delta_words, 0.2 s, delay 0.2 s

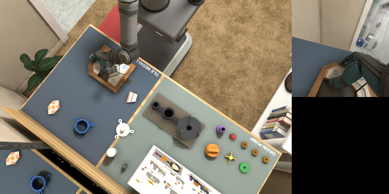R -219 1050 352, -39 85 -36, -67 0 74, 32, tips 14 8 105, 13 69 105, 6 37 53. Base. Camera 1075, 0 98 20, 100 0 0

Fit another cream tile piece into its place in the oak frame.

R left 2 away 1 cw 2 close 1t500499500i500501500m500500500 B500500500
